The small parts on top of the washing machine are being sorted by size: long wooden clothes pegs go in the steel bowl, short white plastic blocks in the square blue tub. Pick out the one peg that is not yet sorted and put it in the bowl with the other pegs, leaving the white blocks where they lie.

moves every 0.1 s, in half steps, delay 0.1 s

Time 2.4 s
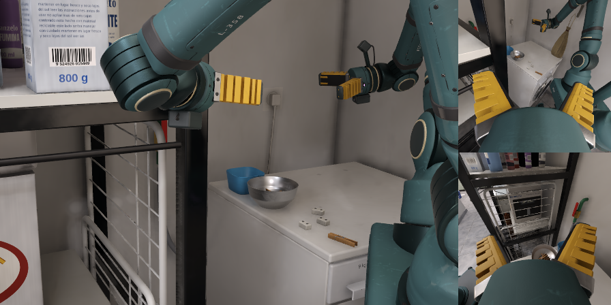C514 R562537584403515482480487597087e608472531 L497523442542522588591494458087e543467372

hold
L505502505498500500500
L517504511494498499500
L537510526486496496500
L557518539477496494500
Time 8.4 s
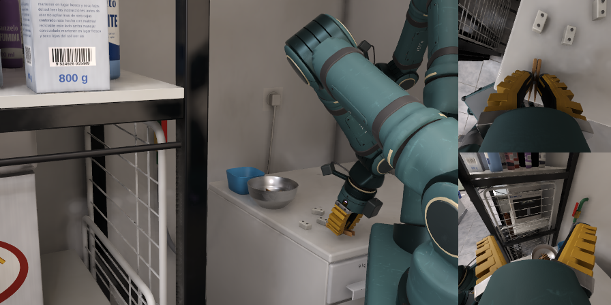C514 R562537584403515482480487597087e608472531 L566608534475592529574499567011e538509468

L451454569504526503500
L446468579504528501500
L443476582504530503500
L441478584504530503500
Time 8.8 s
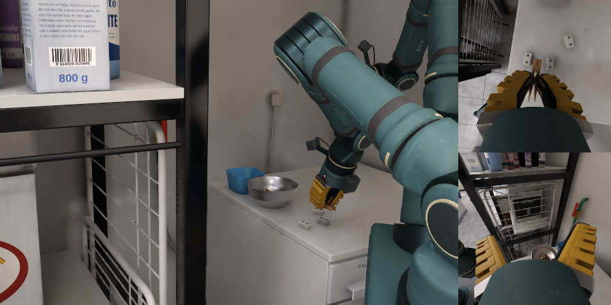C514 R562537584403515482480487597087e608472531 L557598547479591535585499553011e533510466

L441480584504530503500
L443480580506528503500
L451482569506524503500
L459486557504520501500
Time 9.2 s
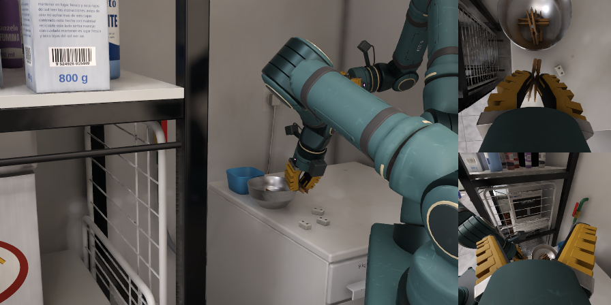C514 R562537584403516482480487597087e608472531 L543593566487590542595500532011e529523469

L474492539502514500500
L484496524502510502500
L496498512
L497498506
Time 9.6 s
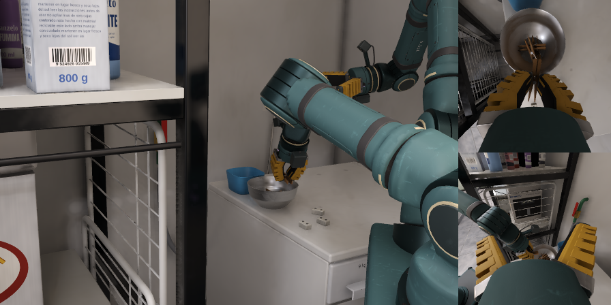C514 R562537584403516482480487597087e608472531 L538592573490590543597500523011e529527471

hold
hold
hold
L499504510502500500500
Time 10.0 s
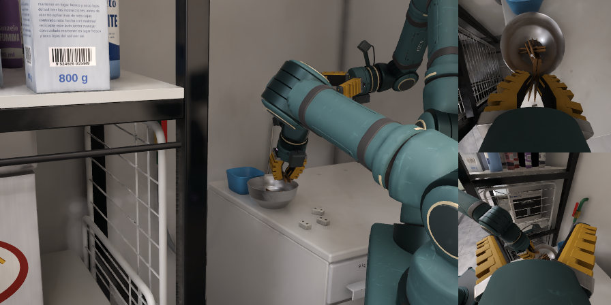C514 R562537584403515482480487597087e608472531 L537591574490589544597500523011e530528471

L497508522504500501500
L494516542508502501500
L490522555510502501500
L490528551508500501500
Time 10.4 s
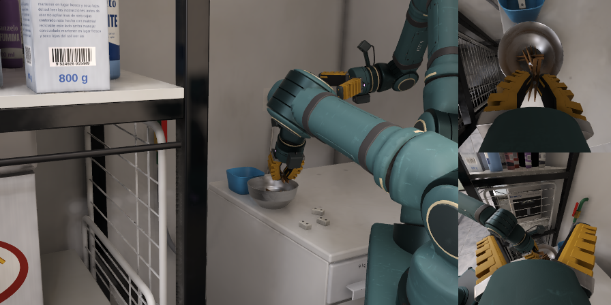C514 R562537584403515482480487597087e608472531 L536594580490588547598500522011e532532474

L492532539506500501500
L494536523
L496538516
L499532510502500500500
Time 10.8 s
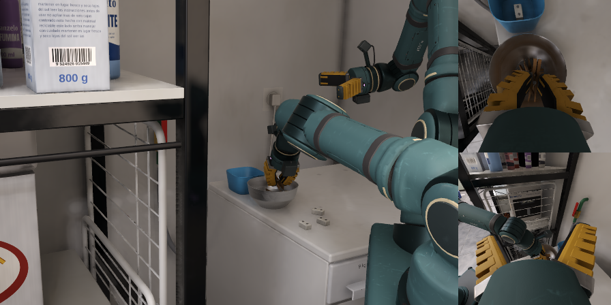C514 R562537584403516482480487597087e608472531 L535600587489586550598500522011e540543479

L501524506
L499514504
L500508502500500500513
hold
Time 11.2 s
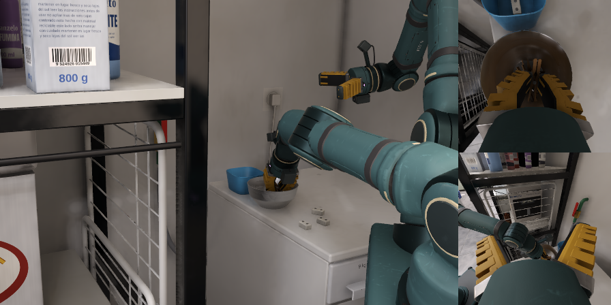C514 R562537584403516482480487597087e608472531 L535605588489586550598499522011e543548480

L500502500
hold
hold
hold
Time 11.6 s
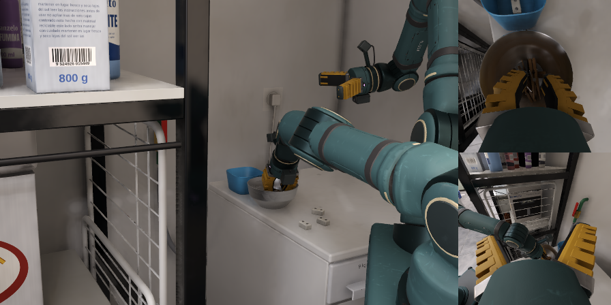C514 R562537584403515482480487597087e608472531 L535605588489586550598499522024e543548480

hold
hold
L500498500
L500488498
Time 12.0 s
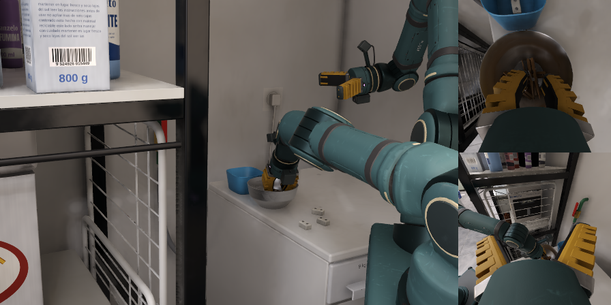C514 R562537584403515482480487597087e608472531 L535605588489586550598499522024e543548480

L501474496
L501450490
L505430483500500500522
L507418469
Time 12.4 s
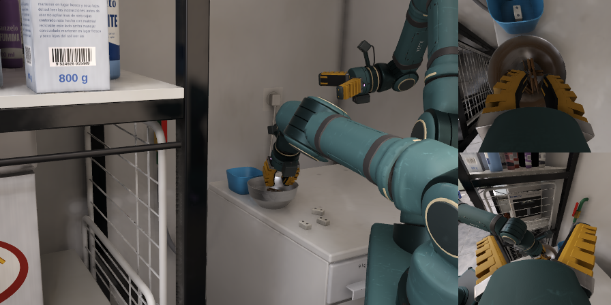C514 R562537584403515482480487597087e608472531 L535598587489586550598499522024e541544479

L510414459500500500540
L509418451500500500540
L512430449500500500540
L510452459498500500527
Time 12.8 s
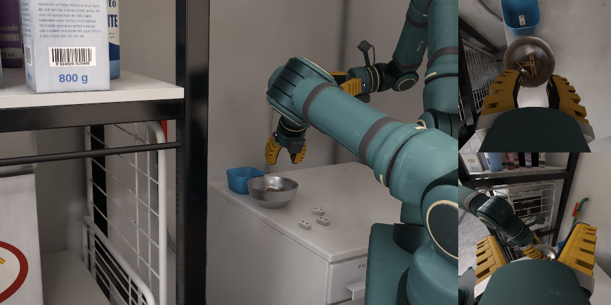C514 R562537584403515482480487597087e608472531 L537579577489585551598500522065e530523470

L506470475
L503486490
hold
hold
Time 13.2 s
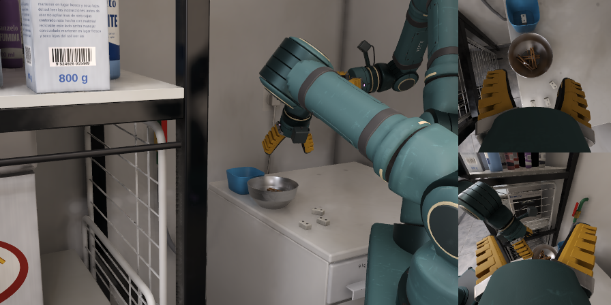C514 R562537584403515482480487597087e608472531 L538575573489586550598500522071e528518467

L500502500
hold
hold
hold
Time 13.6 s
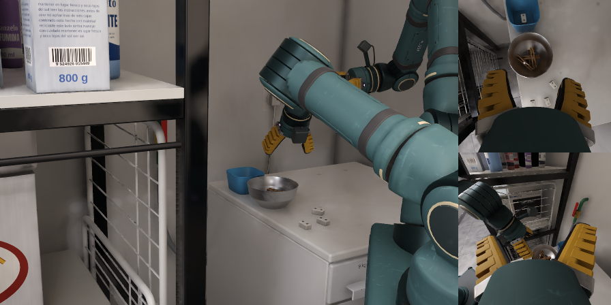C514 R562537584403515482480487597087e608472531 L538575573489586550598500522071e528519467

hold
hold
hold
hold
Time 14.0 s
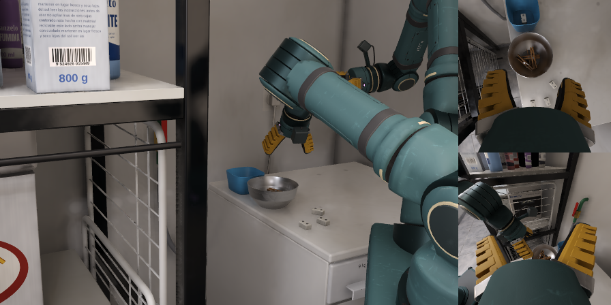C514 R562537584403515482480487597087e608472531 L538575573489586550598500522071e528519467

done
